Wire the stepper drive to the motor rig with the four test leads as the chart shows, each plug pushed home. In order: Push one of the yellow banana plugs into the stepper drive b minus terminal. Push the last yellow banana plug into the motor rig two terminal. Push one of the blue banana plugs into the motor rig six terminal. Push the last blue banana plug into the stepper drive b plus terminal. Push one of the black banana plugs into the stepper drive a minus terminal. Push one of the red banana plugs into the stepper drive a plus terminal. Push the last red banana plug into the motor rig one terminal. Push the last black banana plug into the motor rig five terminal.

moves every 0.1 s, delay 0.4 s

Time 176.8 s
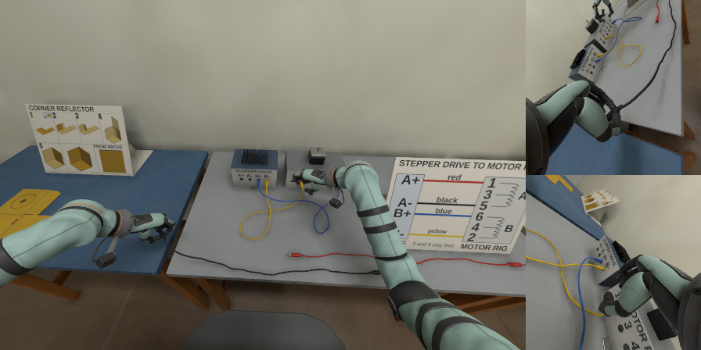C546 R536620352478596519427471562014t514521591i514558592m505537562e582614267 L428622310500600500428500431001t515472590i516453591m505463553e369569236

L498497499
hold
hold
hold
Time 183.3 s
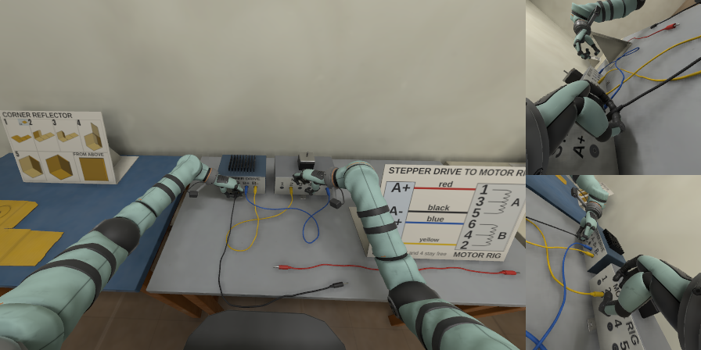C546 R536620352478596519428471562014t514521591i514558592m505537562e582614267 L477640358530595499405530502001t515472590i516453591m505463553e421594293

hold
L500498500
L500498500
hold
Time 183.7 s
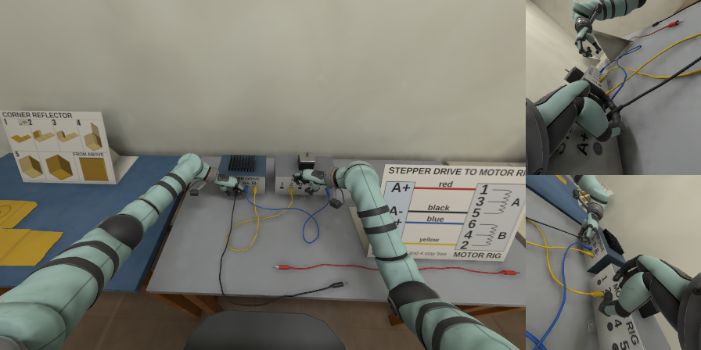C546 R536620352478596519428471562014t514521591i514558592m505537562e582614267 L477640359530595499405530501001t515472590i516453591m505463553e423593294

hold
L501498500502500500500t502490496i502511494m500499500
L501497501504499500500t503483491i504516488
L500497501507498500500t503479488i504519485
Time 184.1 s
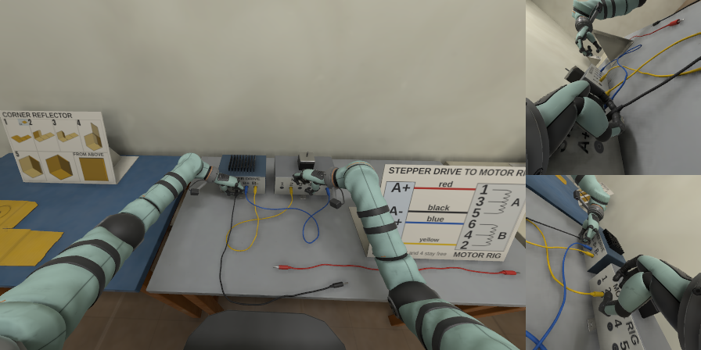C546 R536620352478596519428471562014t514521591i514558592m505537562e582614267 L477640360530595499405530501001t515472590i516453591m505463553e424593295

L500497501509498500500t503478487i505520484
L500497503510497500500i505520484
L499498506510497499500t502479488m500500499
L499498507510498499500
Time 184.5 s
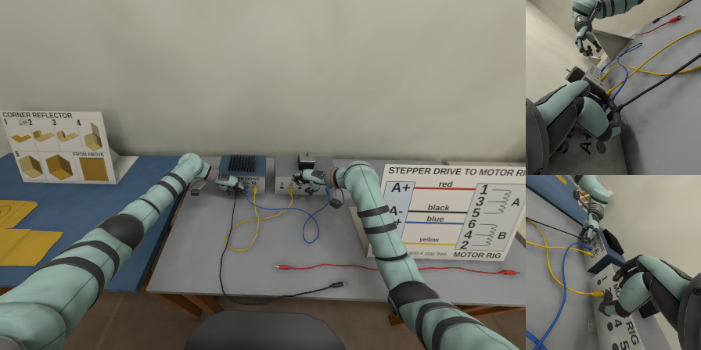C546 R536620352478596519428471562014t514521591i514558592m505537562e582614267 L478640361530595503405530502001t516472590i516454591m505462553e423593294

L500498507510497500500
L500498508509497500500
L500498510507498500500
L500498510504499500500
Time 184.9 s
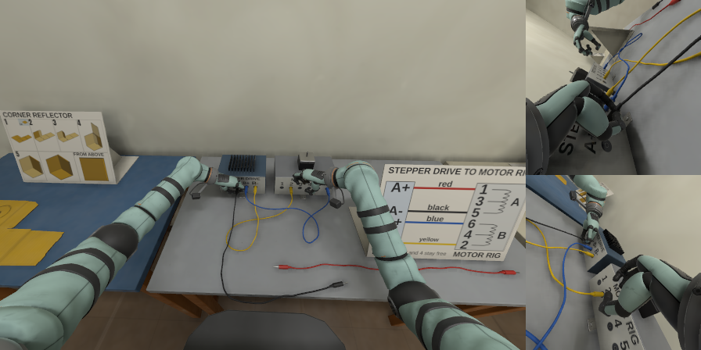C546 R536620352478596520428471562014t514521591i514558592m505537562e582614267 L477639363530594518405530503001t516471590i516453591m505462553e420596291

L500498510
L500498511
L500498510
hold
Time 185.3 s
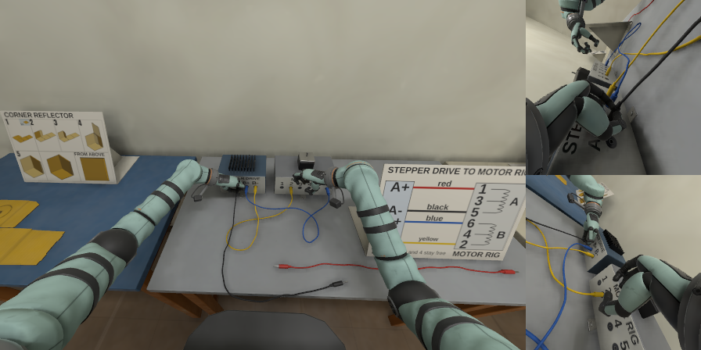C546 R536619352478596520427471562014t514521591i514558592m505537562e582614268 L478639367529591530404529503001t518471589i516453592m505462552e419599290

L500497507
hold
hold
L500498503
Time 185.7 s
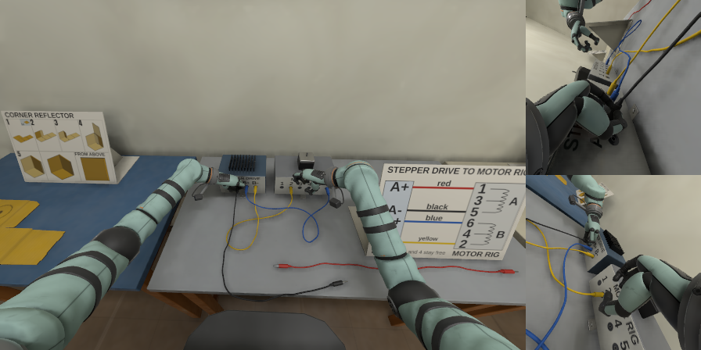C546 R536619353478596520428470562014t514521591i514558592m505537562e582614269 L478639368529591531404529504000t519471589i516453592m505462552e421598291

L500498498
L500498496
L500497495t500484491i504517489
L500497495t500494498i501506497
Lt501501500i500500499
Lt501501499i500499499
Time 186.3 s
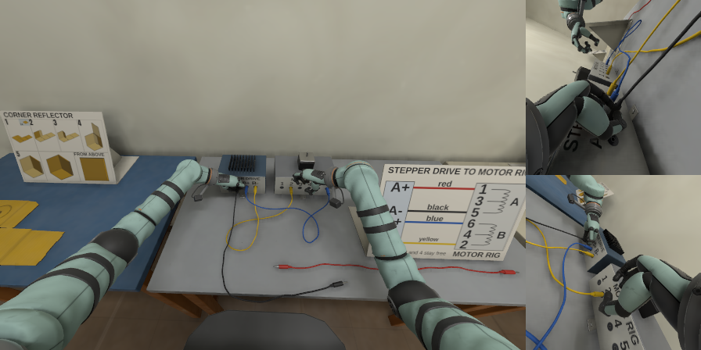C546 R536620352478596519428471562014t514521591i514558592m505537562e582614267 L478639367529591531404529503000t517471589i515453592m505462552e420599289

Lt501502499i500499499
Lt501502499i500498499
Lt500504501i499495499m500500502
Lt498505502i499494500m500501505
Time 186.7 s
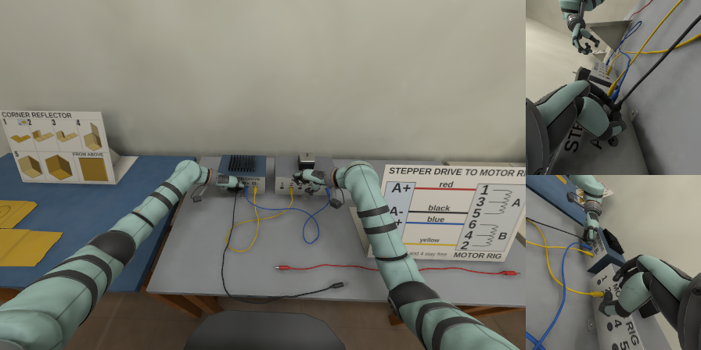C546 R536620351478596519428471562014t514521591i514558592m505537562e582614266 L477639365529591531404529503003t517473590i515452593m505462552e418599287

Lt498502501
Lt498499500i500498500m500500505
L500498499499500500500m500500505
L499494498496501500500m500500504
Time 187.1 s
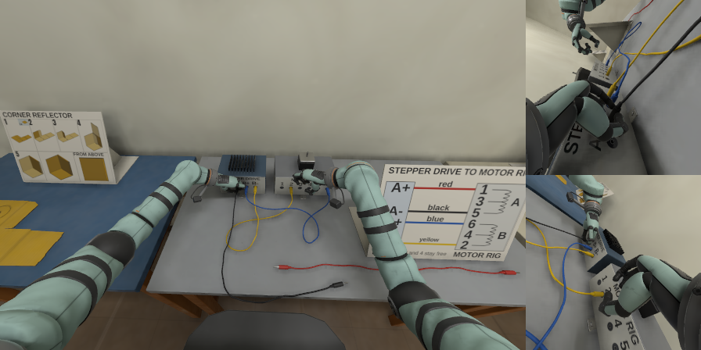C546 R536620352478596519428471562014t514521591i514558592m505537562e582614267 L477639365529591531404529503008t517476590i515448591m505462553e418599287

L499489497492502500500m500500503
L498485496488503500500
L498484495486504500500
L498483495486504500500
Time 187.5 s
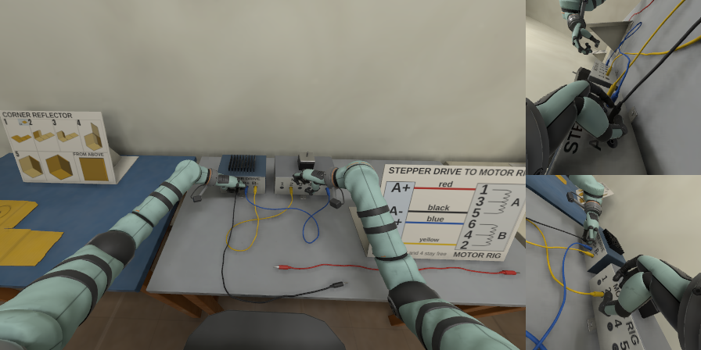C546 R536620352478596519428471562014t514521591i514558592m505537562e582614267 L477639365529591529404529503010t515477590i515445591m505463560e418599287

L499483493487503501500t499501500i499499500
L505482486491499504500
L513481478495494507500t499503500i499497500
L519479469497489510500i500498500
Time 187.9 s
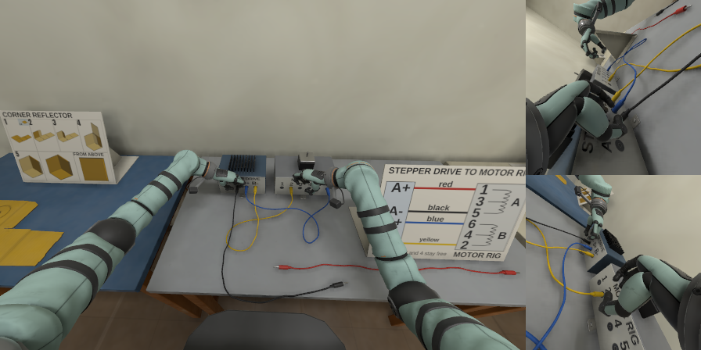C546 R536620352478596519428471562014t514521591i514558592m505537562e582614267 L477633363530595511405530502009t515476590i515445591m505463562e419594292

L524476463498487511500
L526476461498486511500
L527478462497485511500
L527484463497484510500
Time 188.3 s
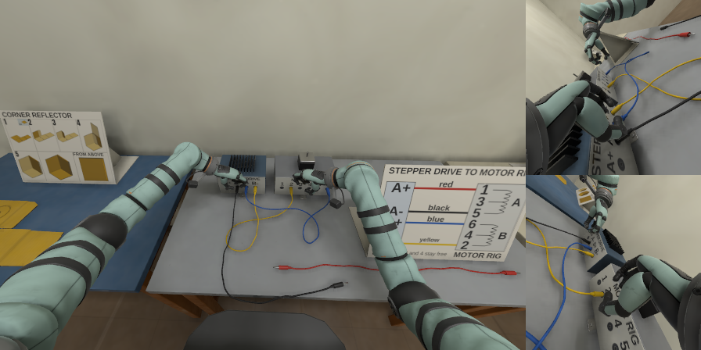C546 R536620351478596519428471562014t514521591i514558592m505537562e582614266 L480626356522598500403522494012t514478590i514443592m505463562e415590293

L528492464497484508500
L527500466497483505500
L526506468498481503500e518510504
L525509469498481503500
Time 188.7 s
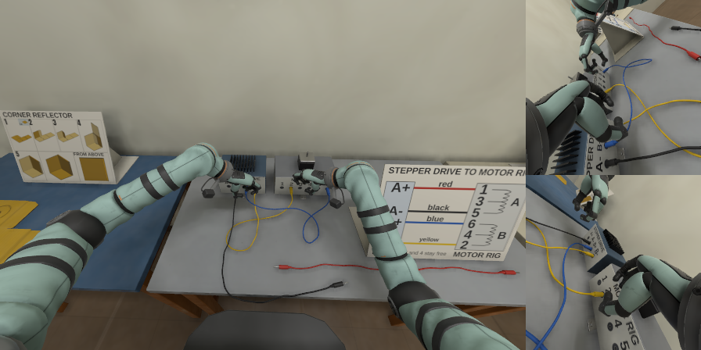C546 R536620352478596519428471562014t514521591i514558592m505537562e582614267 L491617340504600500404504471014t514479590i514442592m505463562e407585292

L525510469498482503500
L523509472498483502500
L519507476498484502500
L512506482499488501500
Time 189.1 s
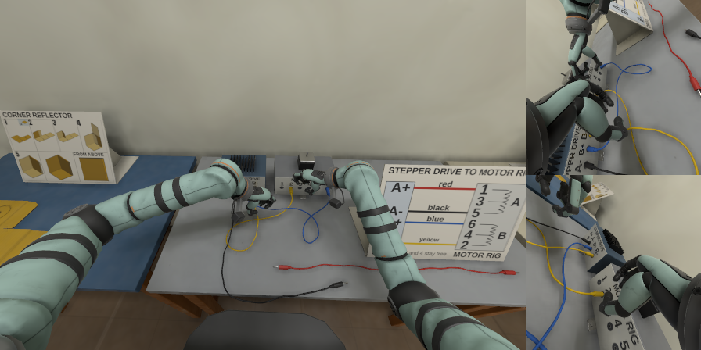C546 R536620352478596519428471562014t514521591i514558592m505537562e582614267 L502618325496600497416495446014t514479590i514442592m505463562e412585295

L506506488500491500500
L502505491501492500500
L500505492501492500500
L500505492501493499500
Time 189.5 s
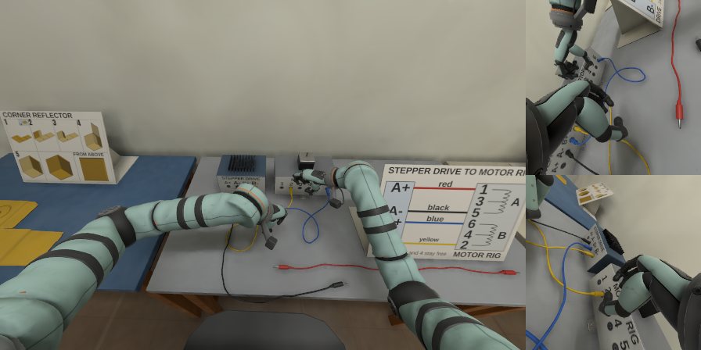C546 R536620352478596519428471562014t514521591i514558592m505537562e582614267 L511623314494600493432491428014t514479590i514442592m505463562e423589297

L501505492501493499500
L501505492501492500500
L501505492501492500500
L501505492501493500500
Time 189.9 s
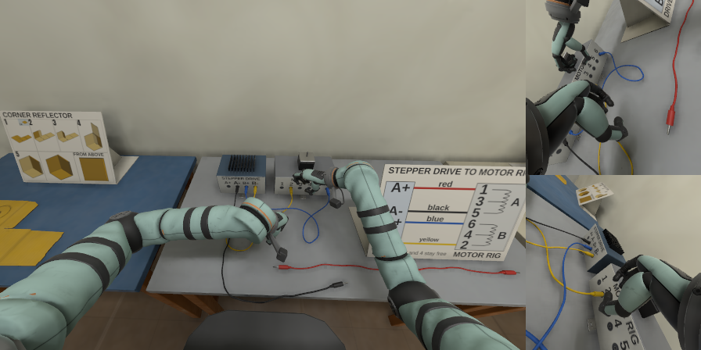C546 R536620352478596519428471562014t514521591i514558592m505537562e582614267 L512626310495600494441492419014t514479590i514442592m505463562e427593296

L500505492501492500500
L500505492501492499500
L501505492501492499500
L501506493501492500500
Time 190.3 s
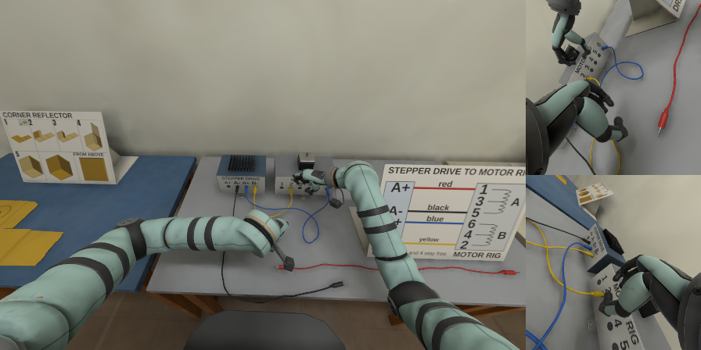C546 R536620352478596519428471562014t514521591i514558592m505537562e582614267 L512628308496600494450493414014t514479590i514442592m505463562e429597294

L501505492502493500500
L500505492502493500500
L501505492501492500500
L501505492501492499500
